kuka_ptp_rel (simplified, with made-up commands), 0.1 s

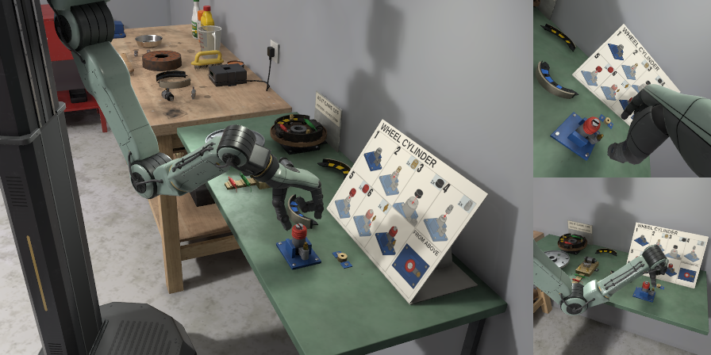R joints 37 27 102 35 -95 -50, 635 -250 1020, 20 -7 -98, 90 42 15, 38, tips 19 17 149, 20 96 150, 8 53 89, -13 48 79. Torso joints 679. Base. Camera 601 -1313 1728, -4 87 -49, 100 6 2

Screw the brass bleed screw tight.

PTP_REL {A1 0.36, A2 -1.93, A3 3.58, A4 0.44, A5 1.22, A6 -0.88}
GRIP(47.0)
